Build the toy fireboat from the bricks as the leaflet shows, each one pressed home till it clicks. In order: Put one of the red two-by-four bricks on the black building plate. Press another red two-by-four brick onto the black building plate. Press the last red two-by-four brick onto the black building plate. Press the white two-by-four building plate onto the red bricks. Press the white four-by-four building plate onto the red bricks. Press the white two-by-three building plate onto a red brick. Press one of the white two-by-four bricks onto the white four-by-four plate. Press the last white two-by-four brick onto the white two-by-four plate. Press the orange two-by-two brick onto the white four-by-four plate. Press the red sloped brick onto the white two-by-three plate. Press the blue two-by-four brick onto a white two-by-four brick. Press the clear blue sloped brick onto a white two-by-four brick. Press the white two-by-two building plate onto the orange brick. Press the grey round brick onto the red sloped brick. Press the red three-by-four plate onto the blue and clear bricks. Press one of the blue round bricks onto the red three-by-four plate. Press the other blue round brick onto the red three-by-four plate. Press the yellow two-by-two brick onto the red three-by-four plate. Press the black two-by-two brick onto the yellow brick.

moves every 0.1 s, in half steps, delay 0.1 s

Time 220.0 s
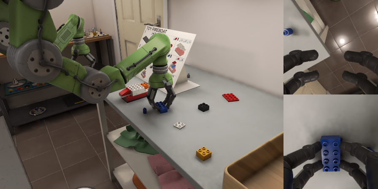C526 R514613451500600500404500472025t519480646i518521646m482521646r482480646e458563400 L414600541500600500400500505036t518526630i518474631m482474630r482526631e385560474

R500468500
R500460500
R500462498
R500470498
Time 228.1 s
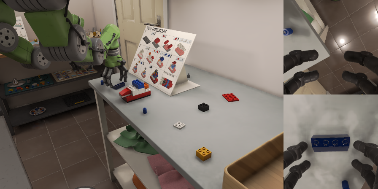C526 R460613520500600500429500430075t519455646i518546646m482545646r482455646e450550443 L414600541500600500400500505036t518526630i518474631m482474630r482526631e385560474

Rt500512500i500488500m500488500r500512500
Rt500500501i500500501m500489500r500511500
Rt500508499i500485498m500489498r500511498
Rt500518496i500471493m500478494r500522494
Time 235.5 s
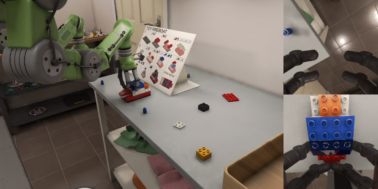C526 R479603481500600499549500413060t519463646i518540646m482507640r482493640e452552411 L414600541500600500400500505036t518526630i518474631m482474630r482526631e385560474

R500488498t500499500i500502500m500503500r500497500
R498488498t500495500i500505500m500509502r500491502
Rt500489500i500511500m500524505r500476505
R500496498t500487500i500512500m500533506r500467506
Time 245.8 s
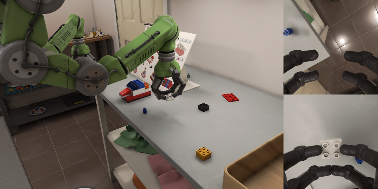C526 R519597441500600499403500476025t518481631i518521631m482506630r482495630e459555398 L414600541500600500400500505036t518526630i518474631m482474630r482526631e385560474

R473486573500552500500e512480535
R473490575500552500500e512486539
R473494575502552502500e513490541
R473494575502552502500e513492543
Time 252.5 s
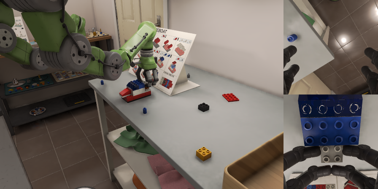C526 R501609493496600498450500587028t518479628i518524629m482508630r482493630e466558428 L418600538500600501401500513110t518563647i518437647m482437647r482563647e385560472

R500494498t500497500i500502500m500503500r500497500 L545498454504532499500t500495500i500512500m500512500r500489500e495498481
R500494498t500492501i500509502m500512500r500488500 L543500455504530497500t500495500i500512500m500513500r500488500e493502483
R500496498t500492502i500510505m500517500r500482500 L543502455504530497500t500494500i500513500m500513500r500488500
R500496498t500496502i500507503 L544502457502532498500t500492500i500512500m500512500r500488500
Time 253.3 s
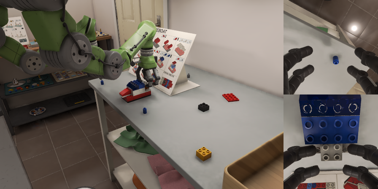C526 R501607493496600498450500587043t518473630i518532631m482527630r482474630e466558428 L438600519503600506418499557066t518546647i518464647m482464646r482537647e383562465

R498462498i500496500 L525502476500518498500t500489500i500511500m500510500r500489500
R498450498i500496500 L514500486500512498500t500488500i500505500m500505500r500495500
R500446498 L505500493t500488500i500504500m500504500r500496500
R499454478502496498500t500494501i500505502m500506502r500493502 L499500496t500495500i500501500m500501500
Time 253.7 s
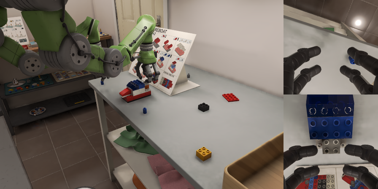C526 R501600493497600499450499587038t518474630i518528631m482527630r482474630e466555428 L444601514506600506427500569040t518533647i518476647m482476646r482524647e383562465

R497470444506490489500t500490507i500510507m500510507r500490507 Lt500498499i500508498m500508498r500492498
R496480413509486482500t500491506 Lt500498500i500501500m500501500r500499500
R496484395511484480500 Lt500499500i500501500m500501500r500499500
R495486393513482480500 Lt500495499i500504499m500504499r500495499
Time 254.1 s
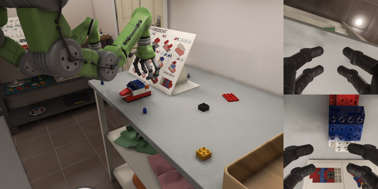C526 R501593483504600504445499583054t518465636i518535636m482535636r482465636e461557418 L444601514506600506428500569029t518527646i518481646m482481646r482519646e382563464

R496488399513482482500 Lt500497500i500498500m500498500r500502500
R499492417510486484500 Lt500498500i500502500m500502500r500498500
R498498439506490489500 Lt500496499i500506498m500506498r500495498
R498500462503494493500t500499501 L500500500t500499501i500498501m500498501r500503501
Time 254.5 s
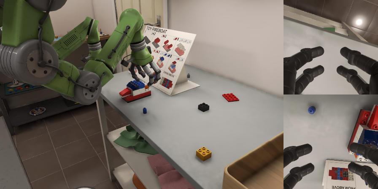C526 R501590462517597516435499576057t518464637i518537637m482537637r482463637e450564397 L444601513506600506428500569026t518523646i518480646m482480646r482519646e382563465

Li500496501m500496501r500504501
Lt500501501
R498500498
hold
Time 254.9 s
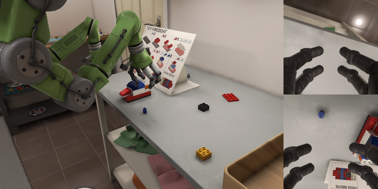C526 R501590457519597518433500574058t518463638i518537637m482537637r482463637e447566393 L444601514506600506428500569026t518522647i518479646m482479646r482521647e383563465

hold
hold
R498500500 L500498498
hold
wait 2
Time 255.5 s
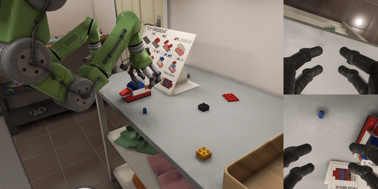C526 R501590457519597517433500574058t518463638i518537637m482537637r482463637e447566393 L444601514506600506428500569027t518522647i518478646m482478646r482522647e383563465

B500502499
B501508498
B503517495
B504525493
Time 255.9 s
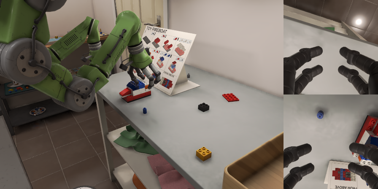C526 R500590458519597518433500574058t518463638i518537637m482537637r482463637e446566394 L444600515506600506428500569027t518522647i518478646m482478646r482522647e382563466

B506533490
B507541488
B508548486
L498500500 B509553485
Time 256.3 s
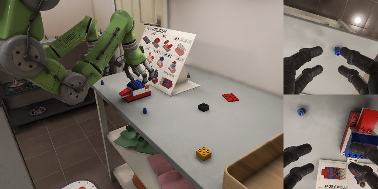C526 R494590469520597517436500577058t518463638i518537637m482537637r482463637e439566405 L439601528506600506430500572027t518522647i518478646m482478646r482522647e377563479

B510557483
B510560482
B511562481
B511564481
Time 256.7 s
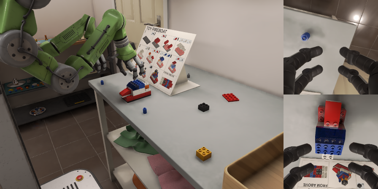C526 R484590487521597516440500580058t518463638i518537637m482537637r482463637e427566425 L433601548507600506434500575027t518522647i518478646m482478646r482522647e368563502

B511563481
B511561482
B510559483
B509556484
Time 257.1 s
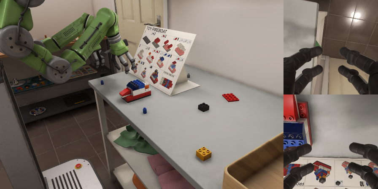C526 R475590507522597514445500583058t518463638i518537637m482537637r482463637e414566448 L428601571507600505438500579027t518522647i518478646m482478646r482522647e361563528

B509550485
B508544487
B506537489
B505530491
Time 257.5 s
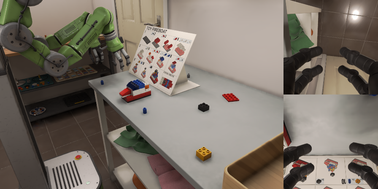C526 R469590523522597513448500586058t518463638i518537637m482537637r482463637e405566467 L424601589507600504442501581027t518522647i518478646m482478646r482522647e355563550

B504522493
B502513496
B500505498
B500504494
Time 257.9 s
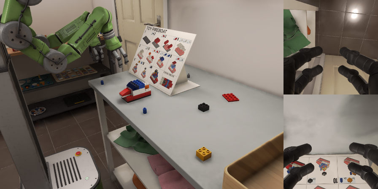C526 R467590529522597513450500586058t518463638i518537637m482537637r482463637e401566476 L423601596507600504443501582027t518522647i518478646m482478646r482522647e353563560

B500508486
B500515476
B500522467
B500528459
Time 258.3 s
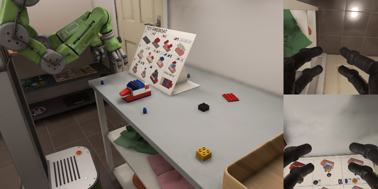C526 R466590526523597512455500589058t518463638i518537637m482537637r482463637e399566477 L427601594507600505448500585027t518522647i518478646m482478646r482522647e354563563

B500533451
B501537443
B502541436
B502544432
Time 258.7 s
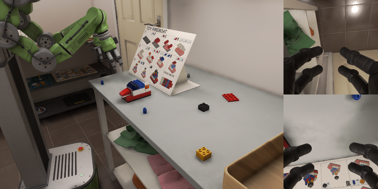C526 R462590522525597508469500595058t518463638i518537637m482537637r482463637e388566484 L433601597508600503462500593027t518522647i518478646m482478646r482522647e357563576

B502548427
B502550423
B502551421
B502552421
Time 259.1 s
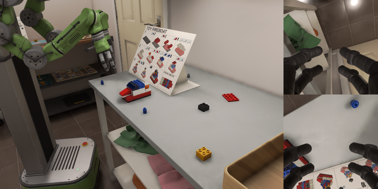C526 R455590518526597502492500600058t518463638i518537637m482537637r482463637e375566497 L444601596509600501484500599027t518522647i518478646m482478646r482522647e365563593

B502552421
B503551422
B503549424
B502547427
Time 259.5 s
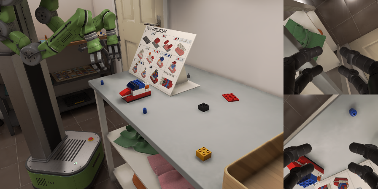C526 R447590515526597496516500599058t518463638i518537637m482537637r482463637e364566513 L455601594509600499508500600027t518522647i518478646m482478646r482522647e377563609

B501544432
B501541438
B501536445
B501531452
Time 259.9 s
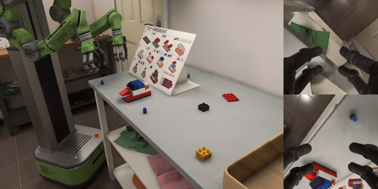C526 R440590514524597491535500594058t518463638i518537637m482537637r482463637e358566530 L464601589508600497528500596027t518522647i518478646m482478646r482522647e391563621

B500526460
B500520469
B500514478
B500508487
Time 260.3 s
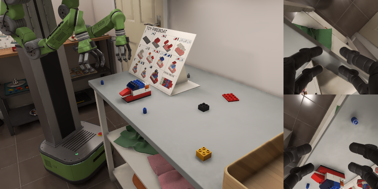C526 R436590513523597488546500589058t518463638i518537637m482537637r482463637e357566540 L469601586508600496539500592027t518522647i518478646m482478646r482522647e401563626

B499504495
B498507495
B496516488
B494526479
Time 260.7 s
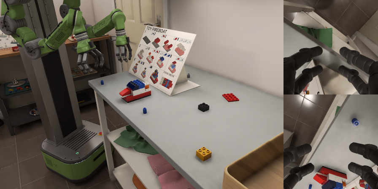C526 R435590513523597488548500588058t518463638i518537637m482537637r482463637e356566543 L469601585508600497541500591027t518522647i518478646m482478646r482522647e403563628

B492535472
B491543466
B489550461
B488555457
